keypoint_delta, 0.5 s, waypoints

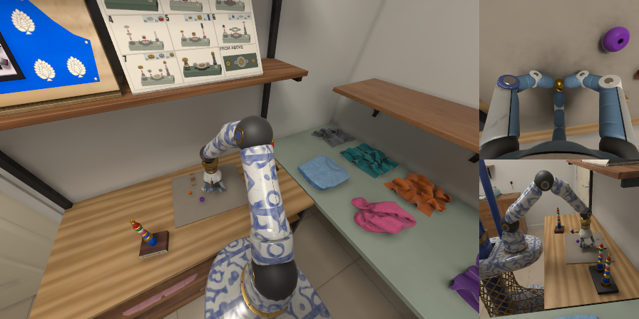R -132 706 507, 0 100 0, -90 0 43, 19, tips 0 -17 132, 15 9 133, -15 9 132. Base. Camera 1500, 0 69 72, 100 0 0

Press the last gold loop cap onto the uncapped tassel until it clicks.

R500507500482500508517501492t500503500i495498500m504498500 B500500500
